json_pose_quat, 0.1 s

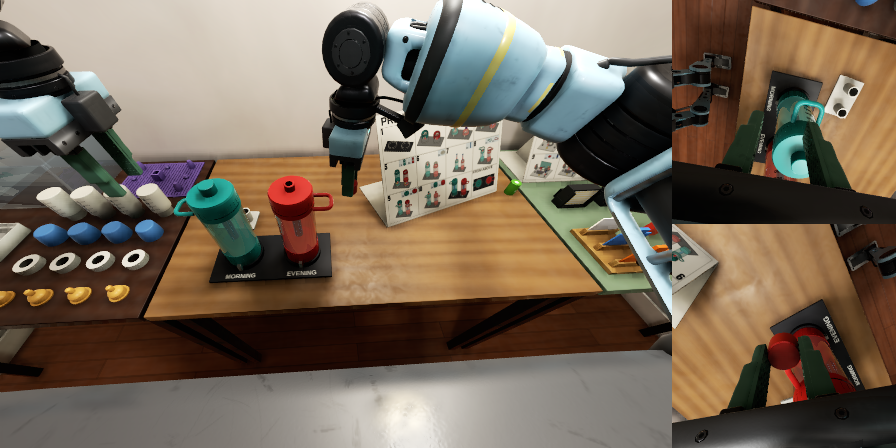R 500 -49 241, -1 0 -100, -96 29 0, 28. L 457 299 306, -1 0 -100, 100 0 -1, 39. Base. Camera 175 -4 520, 63 -4 -77, -6 -100 0
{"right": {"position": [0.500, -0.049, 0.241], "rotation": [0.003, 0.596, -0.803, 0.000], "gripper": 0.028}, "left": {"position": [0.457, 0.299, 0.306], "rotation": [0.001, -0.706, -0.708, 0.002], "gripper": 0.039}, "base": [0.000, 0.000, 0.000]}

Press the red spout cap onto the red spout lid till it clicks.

{"right": {"position": [0.499, -0.003, 0.267], "rotation": [-0.003, 0.617, -0.787, -0.001], "gripper": 0.018}}
